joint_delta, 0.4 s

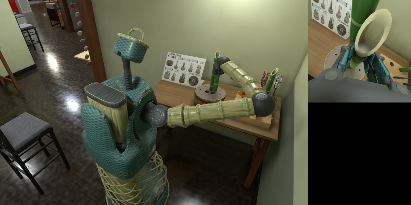R joints 135 64 56 117 88 44 30, 772 -266 279, 67 34 -66, 46 -89 0, 36. Torso joints 502. Base. Camera -629 -738 1020, 62 51 -59, 61 -79 -3

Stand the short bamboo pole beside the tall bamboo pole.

R487493498513472488531490 B500500500
